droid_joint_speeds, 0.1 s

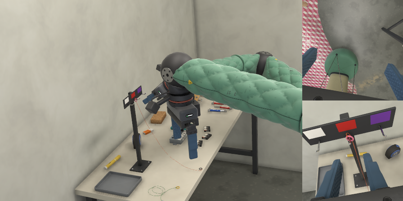R joints 26 95 -13 116 -132 77 -111, 681 -724 355, 62 -55 -56, -67 -75 0, 35. L joints 128 22 -103 83 125 -97 59, 769 -3 515, 0 0 -100, 0 -100 0, 110. Torso joints 583. Camera 1087 963 1078, -22 -89 -39, -95 28 -11

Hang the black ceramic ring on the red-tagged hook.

[0.02, 0.02, -0.01, 0.00, 0.04, -0.02, 0.00, 0.68, 0.01, -0.01, 0.01, -0.02, 0.01, -0.01, -0.01, 0.00, -0.010]
